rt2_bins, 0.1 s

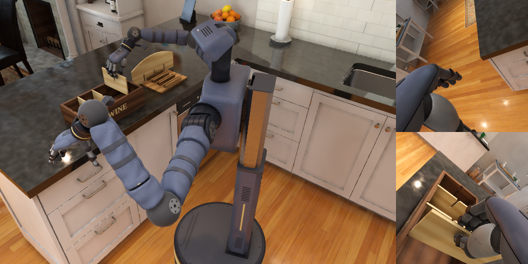R 618 -203 1107, 13 13 -98, 41 89 18, 1, tips 16 44 123, 23 59 123, 4 60 127, -12 65 122, -28 67 109. L 368 487 1218, 0 0 -100, -100 0 0, 96, tips 15 12 123, 21 -106 124, 4 -106 125, -13 -107 122, -28 -104 102. Base. Camera -163 1043 1860, 22 -76 -62, -96 -28 1

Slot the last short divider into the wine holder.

0 128 128 126 128 128 128 255 128 128 128 128 128 128 128 128 128 128 128 128 128 128 128 128 128 128 128 128 128 0 128 128 128 128 128 128 128 128 128 128 128 128 128 128 128 128 128 128
